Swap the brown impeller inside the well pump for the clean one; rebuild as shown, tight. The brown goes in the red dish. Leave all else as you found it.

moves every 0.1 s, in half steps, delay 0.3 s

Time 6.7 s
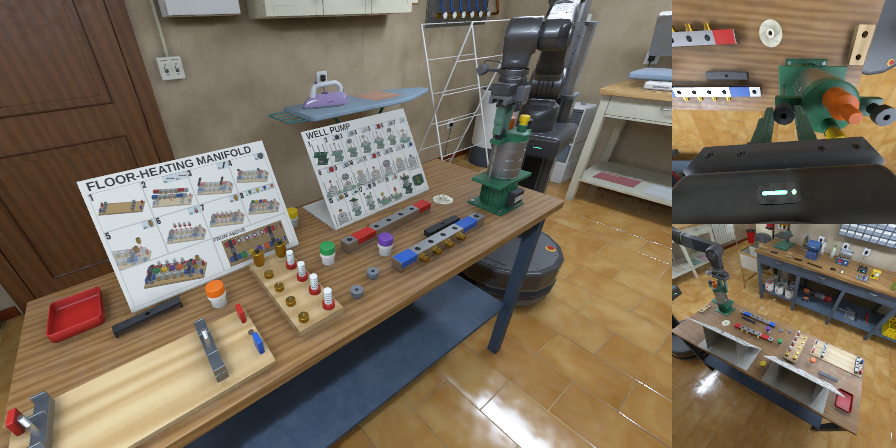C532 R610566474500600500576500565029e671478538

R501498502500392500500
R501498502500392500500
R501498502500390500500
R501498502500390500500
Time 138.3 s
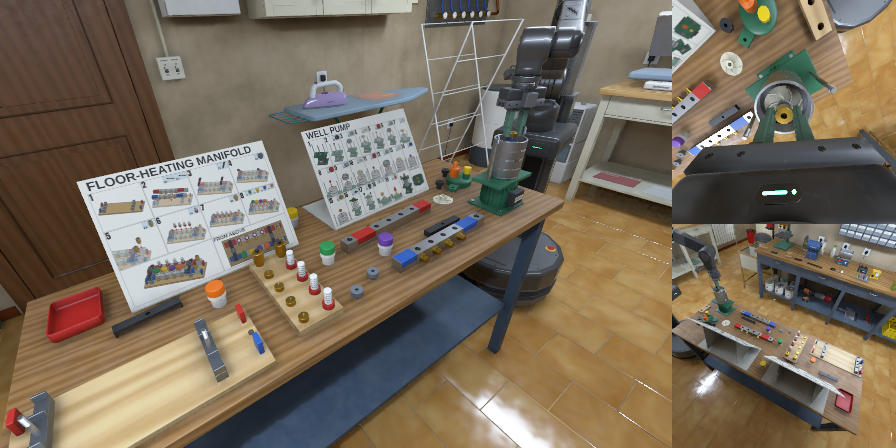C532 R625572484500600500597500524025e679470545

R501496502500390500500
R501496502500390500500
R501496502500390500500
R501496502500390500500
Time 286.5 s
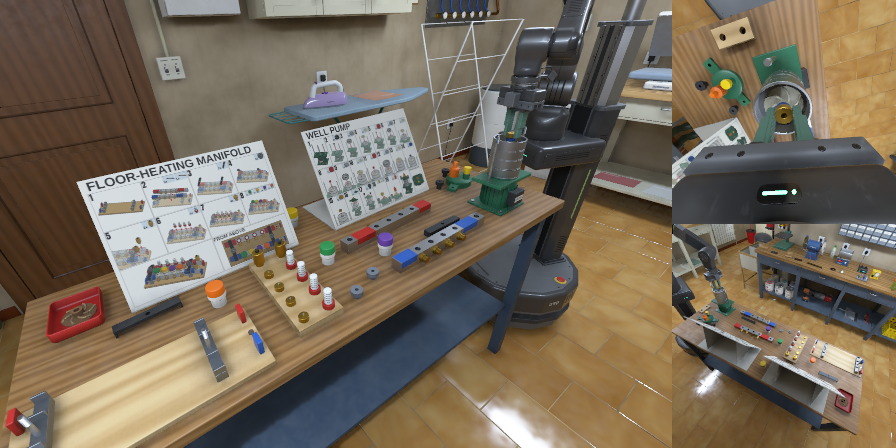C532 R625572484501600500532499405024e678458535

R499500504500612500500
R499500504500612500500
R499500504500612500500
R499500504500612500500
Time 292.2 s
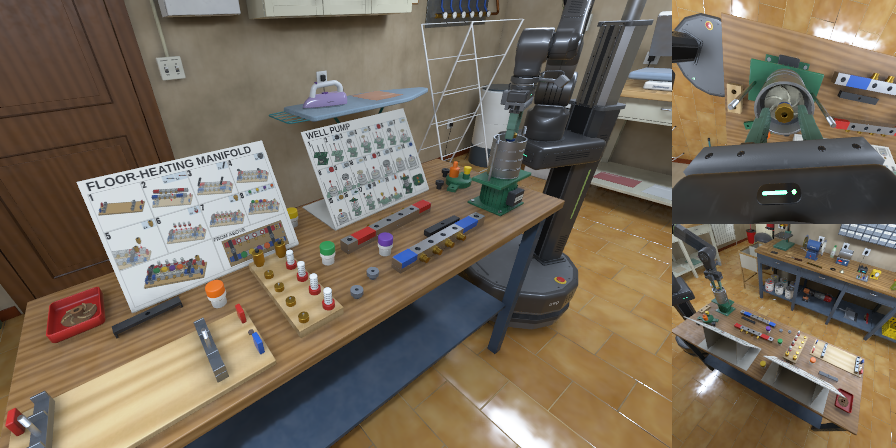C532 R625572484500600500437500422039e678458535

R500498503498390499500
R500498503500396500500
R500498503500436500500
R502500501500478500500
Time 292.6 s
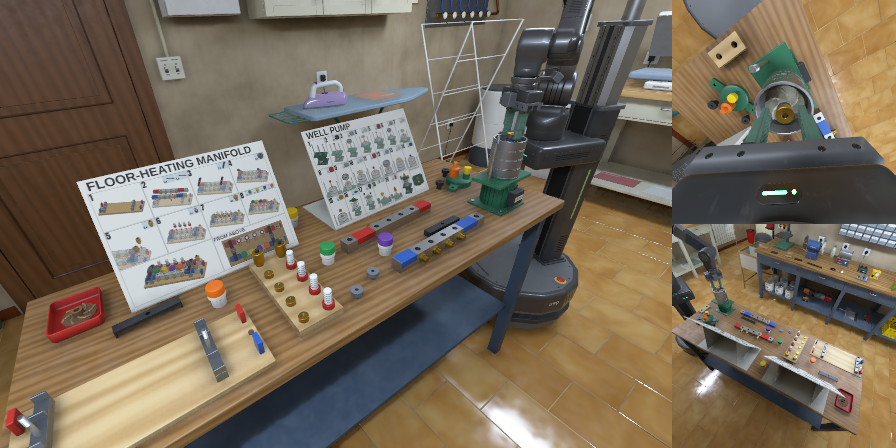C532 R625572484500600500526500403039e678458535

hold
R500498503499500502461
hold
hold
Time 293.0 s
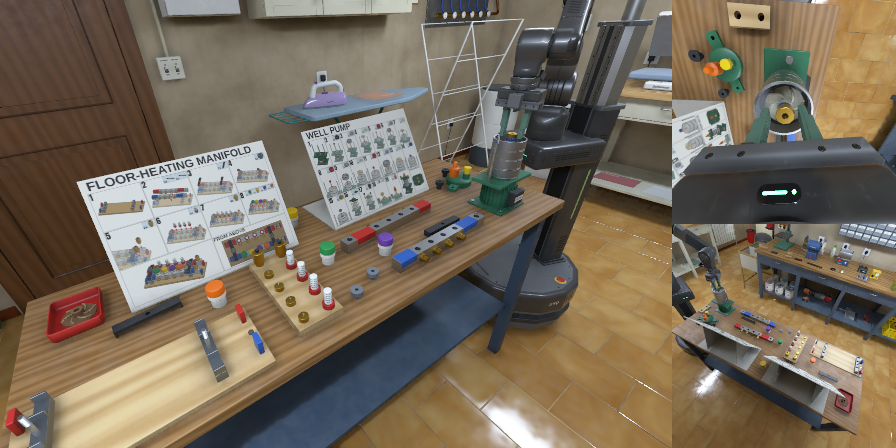C532 R625572484500600500569500427039e678458535

hold
hold
hold
R499500504500508500500
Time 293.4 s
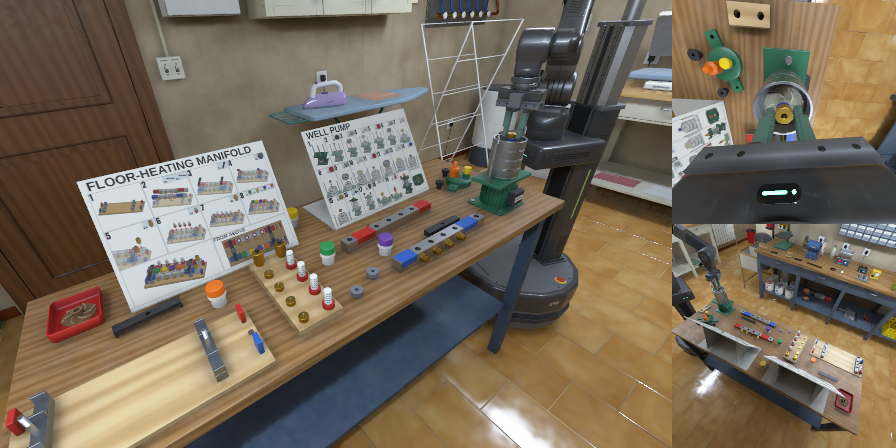C532 R625572484500600500569500428026e678458535

R499500504500546500500
R499500504500588500500
R499500504500608500500
R499500504500612500500
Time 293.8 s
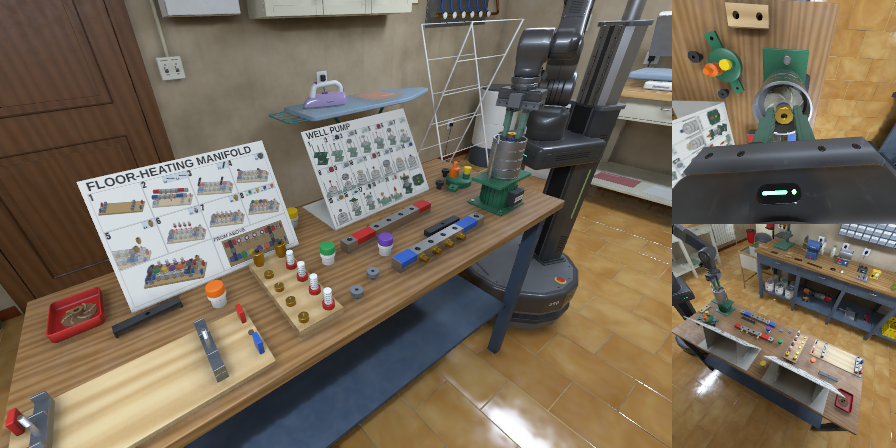C532 R625572484500600500564500423026e678458535

R499500504500612500500
R499500504500612500500
R499500504500612500500
R499500504500612500500
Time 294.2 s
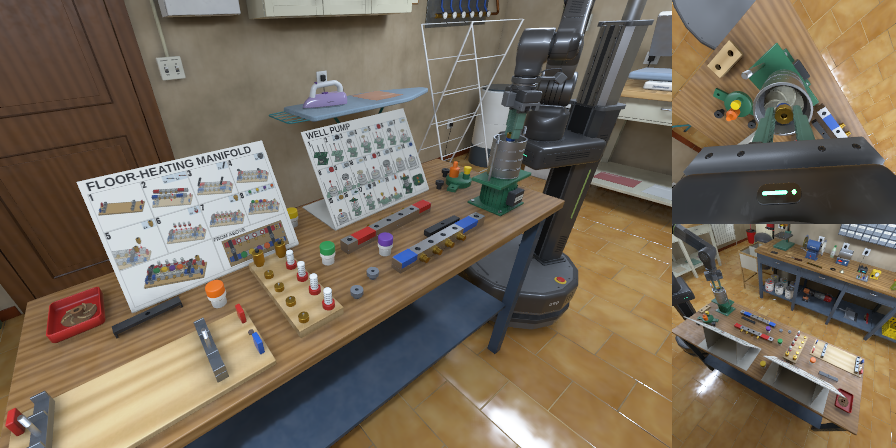C532 R625572484500600500501500400026e678458535

R499500504500612500500
R499500504500614500500
R499500504500614500500
R499500504500612500500
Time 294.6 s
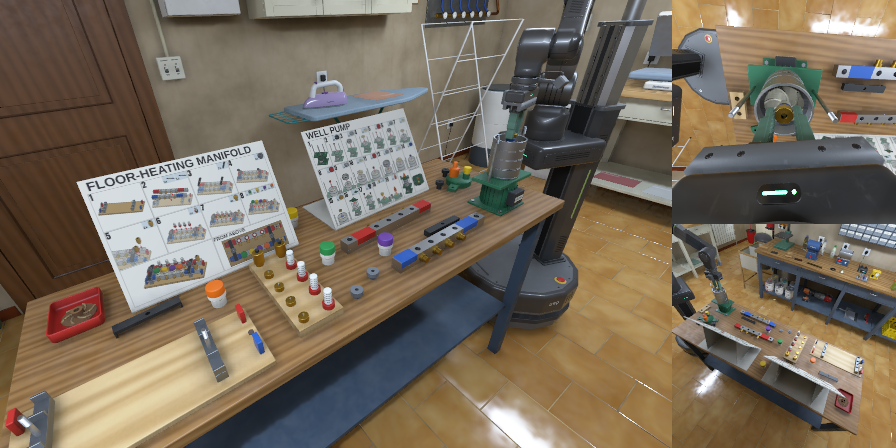C532 R625573484500600500420500439026e678458535

R499500504500612500500
R501500506500612500500
R501500506500612500500
R501500506500612500500
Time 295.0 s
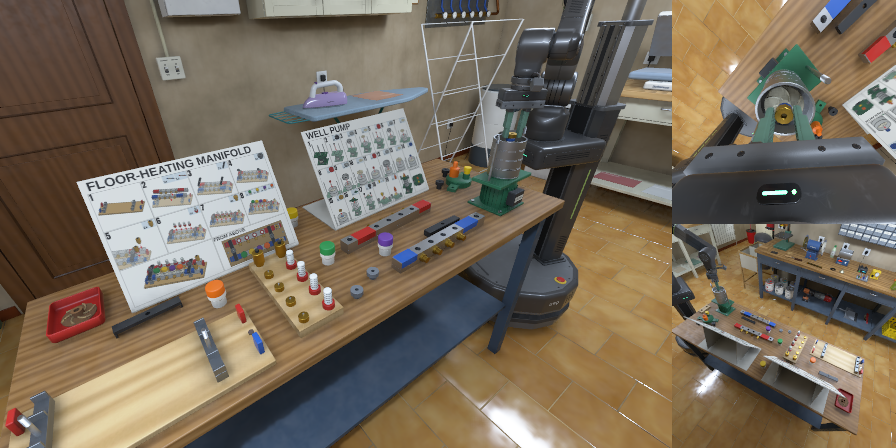C532 R625573484500600500402500519026e678458535

R501500506500612500500
R501500506500614500500
R501500506500614500500
R501500506500612500500
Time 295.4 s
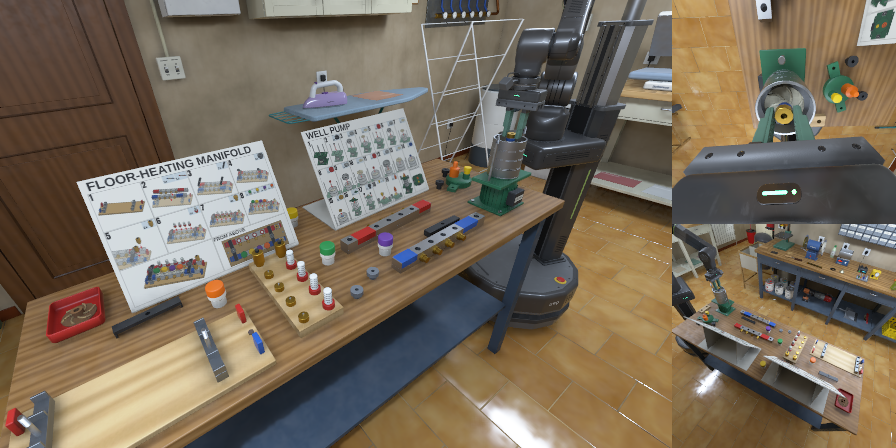C532 R625573484500600500448500585026e678458535

R501500506500612500500
R501500506500612500500
R501500506500612500500
R499500504500612500500
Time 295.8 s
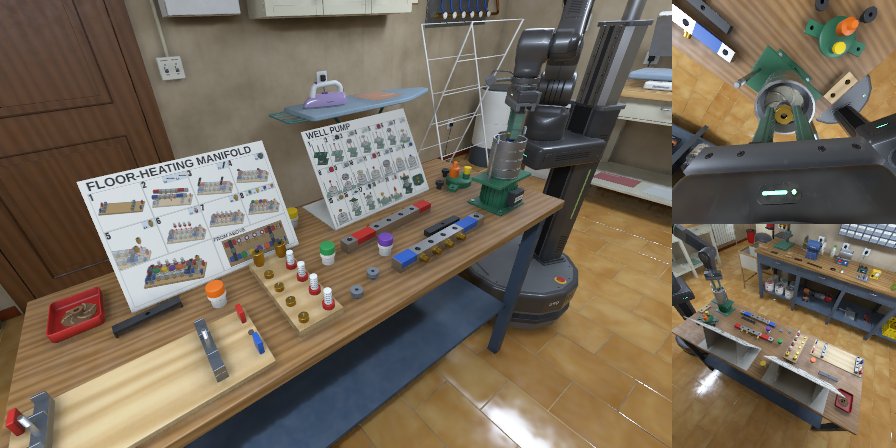C532 R625573484500600500528500596026e678458535

R499500504500612500500
R499500504500614500500
R499500504500614500500
R499500504500604500500
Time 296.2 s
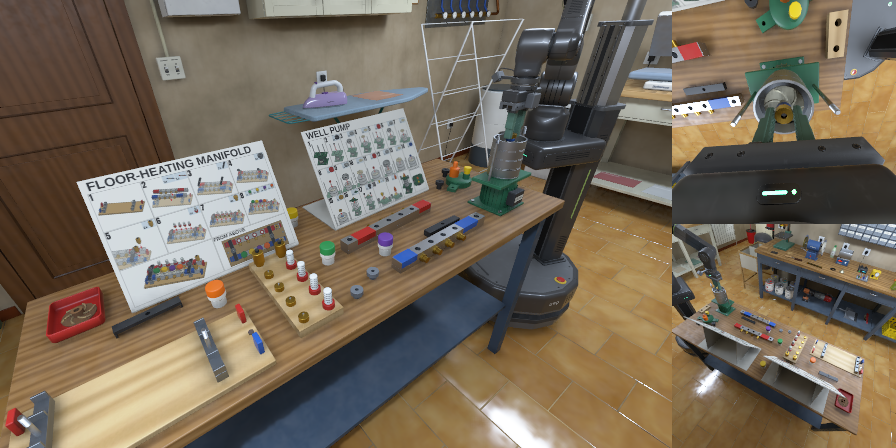C532 R625573484500600500590500544026e678458535

R499500504500566500500
hold
hold
hold
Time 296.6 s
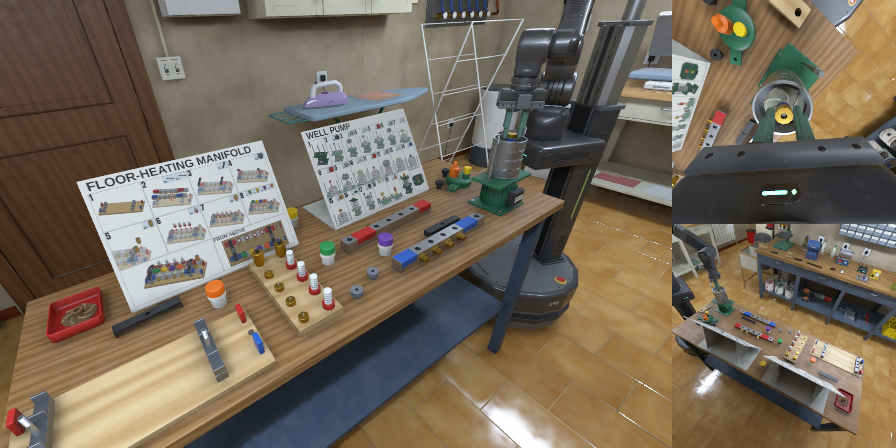C532 R625573484500600500595500469026e678458535

R499500504500502500513
hold
hold
hold
R502498501500474500500
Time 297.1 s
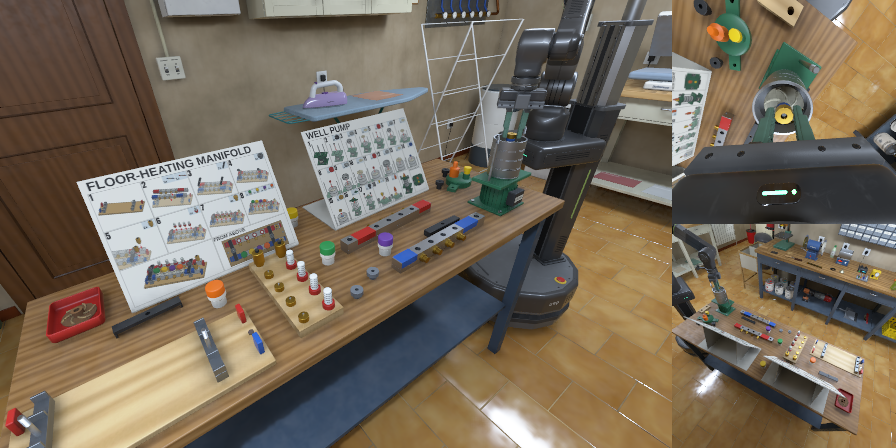C532 R625573484500600500593500464026e678458535

R502498501500430500500
R502498501500400500500
R500498503500392500500
R500498503500390500500
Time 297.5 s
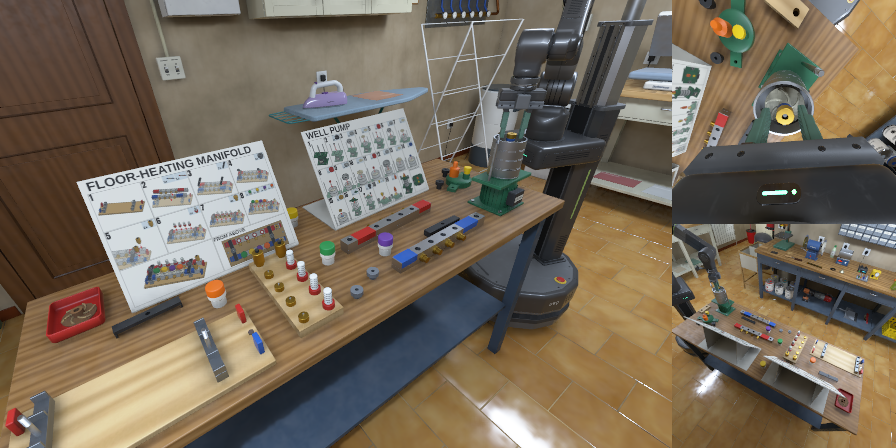C532 R625573484500600500598500478039e678458535

R500498503500390500500
R500500503500388500500
R502500501500388500500
R502498501500390500500
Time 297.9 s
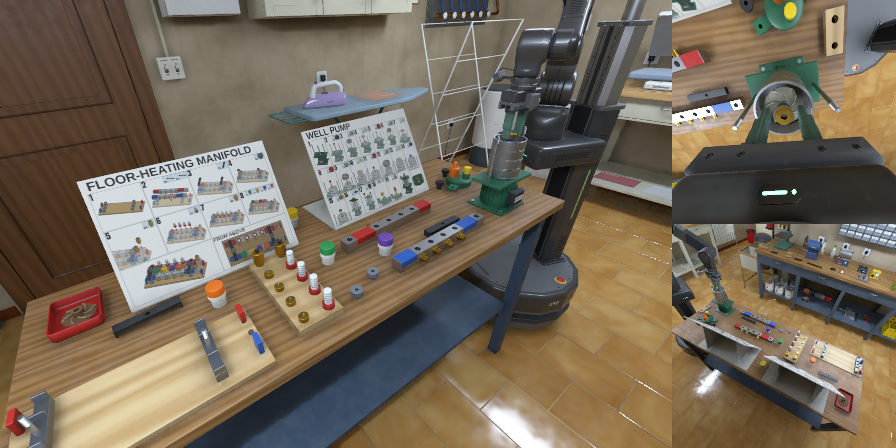C532 R625573484500600500583500556039e678458535

R500498503500390500500
R500498503500390500500
R500500503500390500500
R502498501500390500500
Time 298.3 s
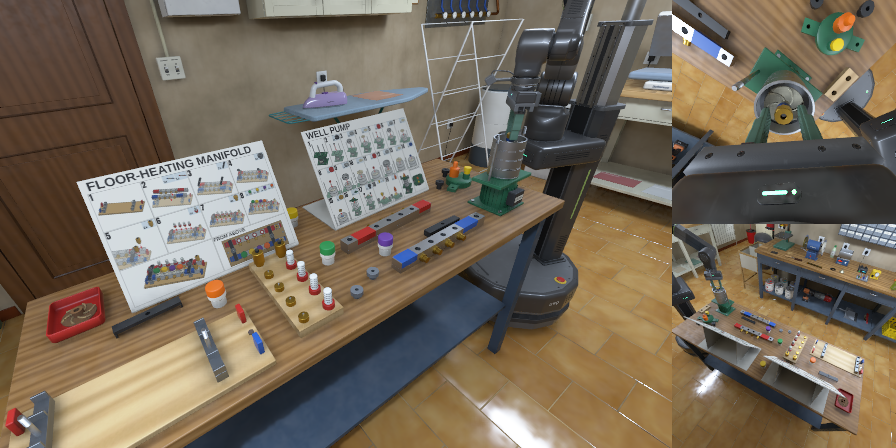C532 R625573484500600500524500597039e678458535

R502498504500390500500
R500498503500388500500
R500500503500388500500
R502500501500390500500
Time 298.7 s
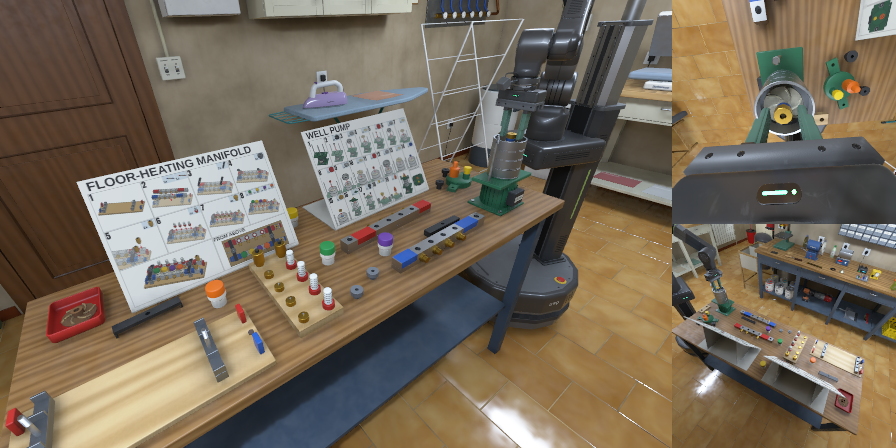C532 R625573484500600500436500577039e678458535

R502498501500390500500
R500498503500390500500
R500498503500390500500
R500500503500390500500
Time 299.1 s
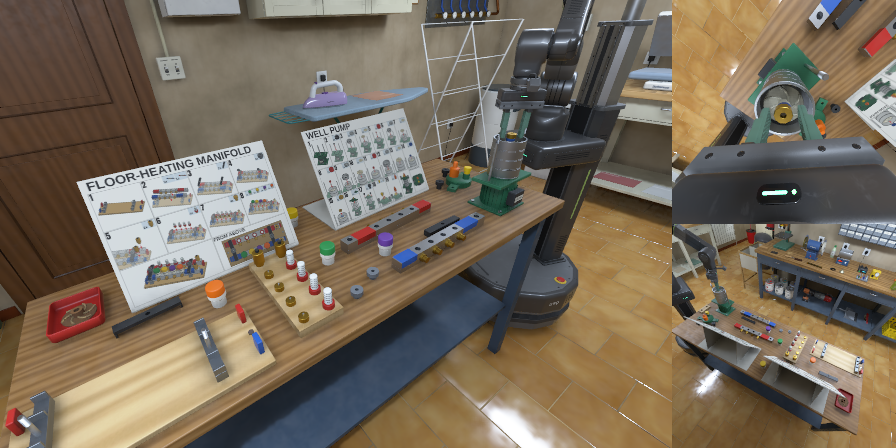C532 R625573484500600500401500515039e678458535

R500498503499388502500
R500498503499388502500
R502498501500390500500
R502500501500390500500
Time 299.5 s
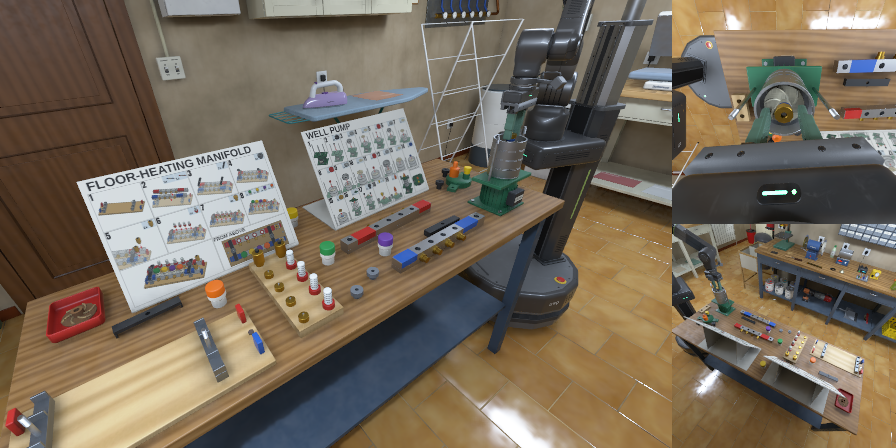C532 R625573484500600500430500429039e678458535

R500500503500390500500
R502498504500390500500
R500498503500390500500
R502498501500414500500
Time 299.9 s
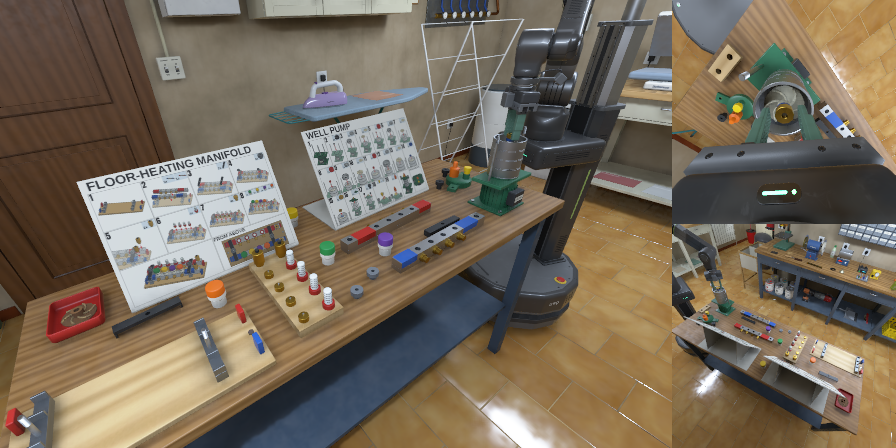C532 R625573484500600500506500400039e678458535

R502498501500458500500
hold
hold
R500500503498500499461
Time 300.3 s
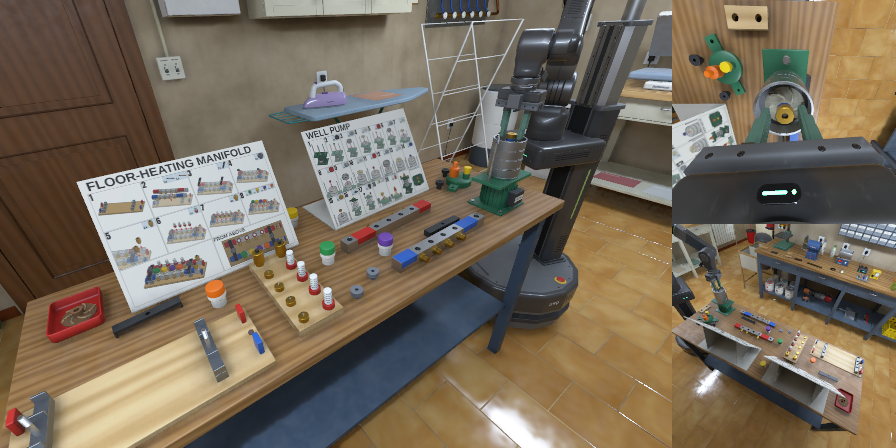C532 R625573484500600501568500427039e678458535

hold
R500498503
hold
hold
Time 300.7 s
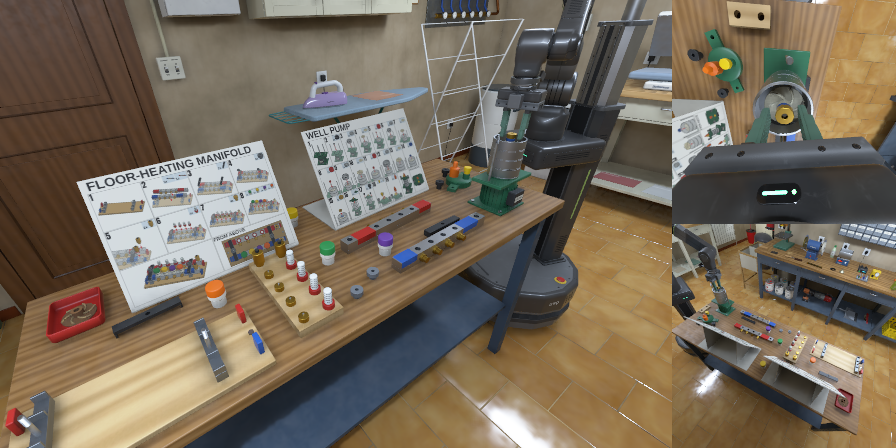C532 R625573484501600500569500428039e678458535

hold
R499498504500524500500
R499498504500566500500
R499498504500594500500
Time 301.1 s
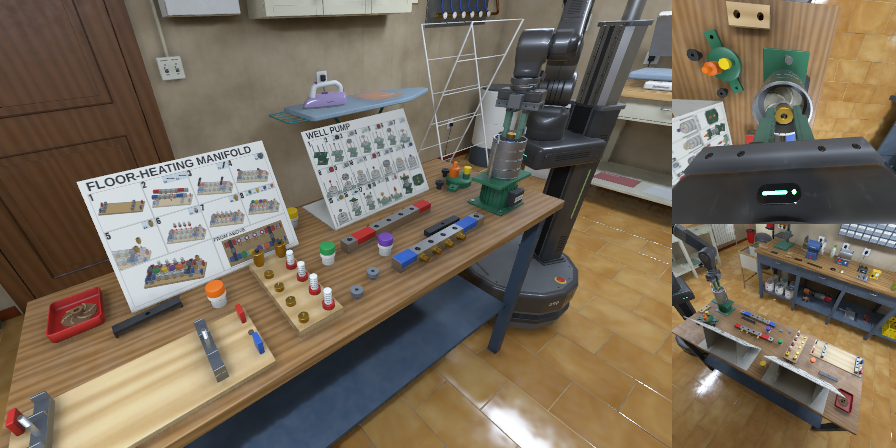C532 R625573484501600500569500428024e678458535

R499498504500602500500
R499498504502604501500
R499498504502604501500
R499498504500604500500
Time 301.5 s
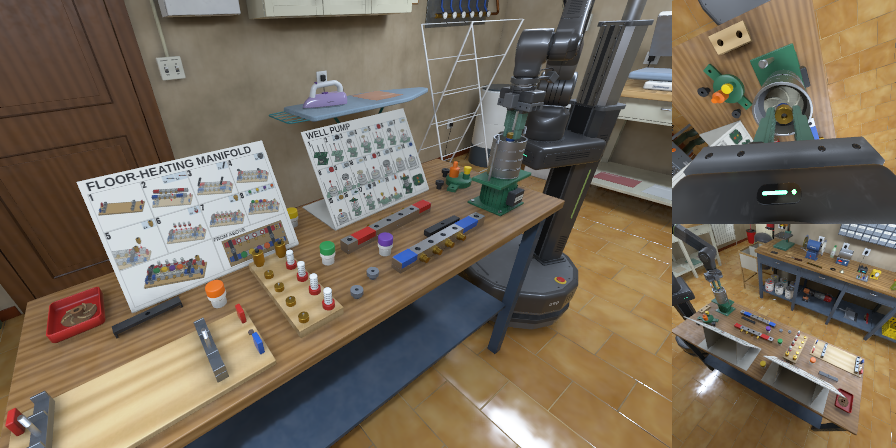C532 R625573484501600500525500403024e678458535

R499498504500606500500
R499498504500606500500
R499498504500604500500
R499498504500604500500
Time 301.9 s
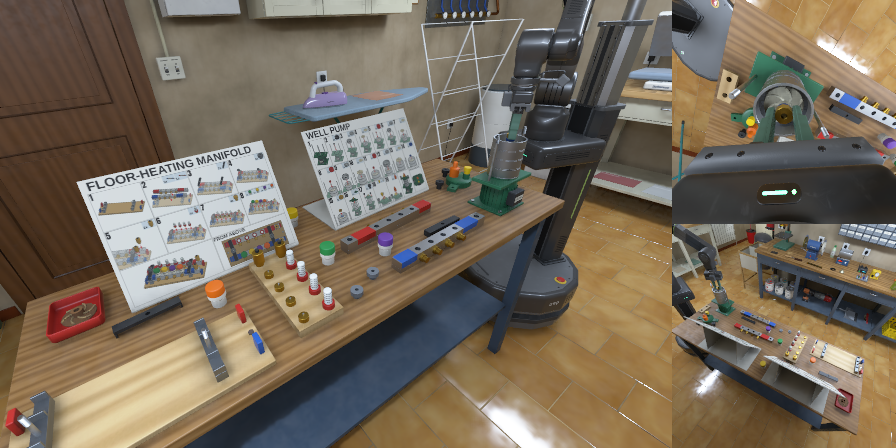C532 R625573484500600499451500413024e678458535

R499498504501604498500
R499498504501604498500
R499498504500606500500
R499498504500606500500
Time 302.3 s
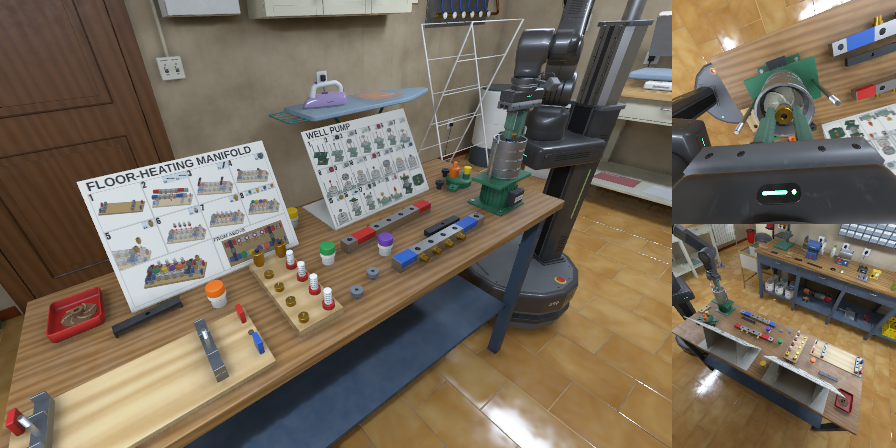C532 R625573484500600499407500464024e678458535

R501498506500604500500
R501498506500604500500
R501498506500604500500
R501498506500604500500
